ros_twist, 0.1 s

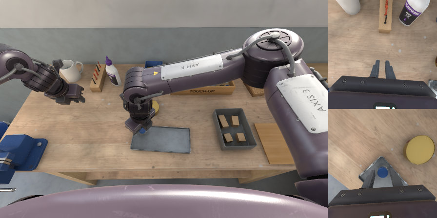R 404 97 47, 9 10 -99, 76 -65 0, 43. L 509 362 105, 33 -1 -94, -1 -100 0, 16. Base. Head 0 56. Camera 127 4 607, 56 0 -83, 0 -100 0

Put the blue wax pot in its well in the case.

right_twist: {linear: {x: -0.001, y: -0.002, z: -0.020}, angular: {x: 0.03, y: 0.01, z: 0.02}}
right_gripper: {position: 0.043}
left_twist: {linear: {x: 0.000, y: 0.000, z: 0.000}, angular: {x: 0.00, y: 0.00, z: 0.00}}
left_gripper: {position: 0.016}
cmd_vel: {linear: {x: 0.000, y: 0.000}, angular: {z: 0.00}}
head: {pan: 0.00, tilt: 0.00}
